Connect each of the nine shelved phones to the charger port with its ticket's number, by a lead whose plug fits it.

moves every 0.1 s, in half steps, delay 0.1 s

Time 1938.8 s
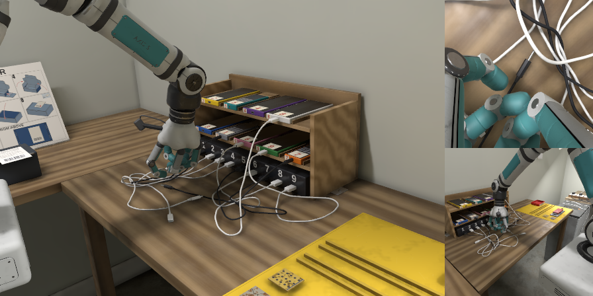C520 R463605497478597509585514551024t500470633i479507591m510512629r514500615l510490616e413484438

R499500497m496496496r499495495l503505495
R495508497
R489520499500502500500
R483530502500504500500m496496496l502505495
R483536502
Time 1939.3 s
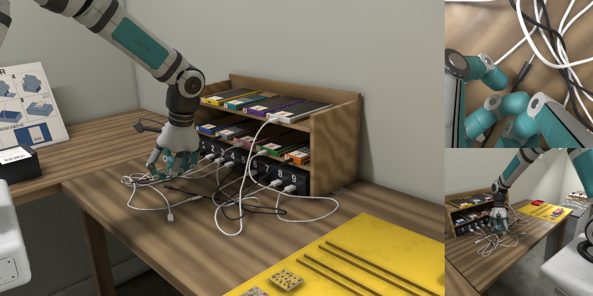C520 R461608497478597509585514550024t500470633i479507591m510512630r514500615l510490616e413485440

R487530502
R492522502
R496514500
R498506499
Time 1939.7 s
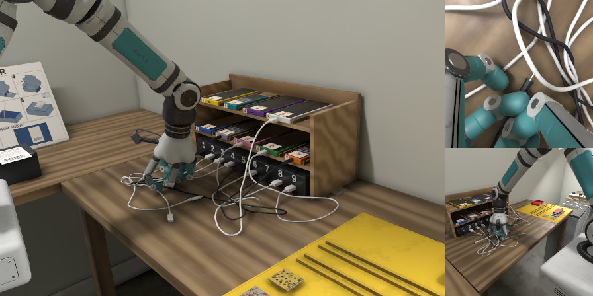C520 R459614498478597509586515550023t500470633i479507591m510512630r514500615l509490616e415487442

hold
hold
R499498497t500507500
Rt500503504
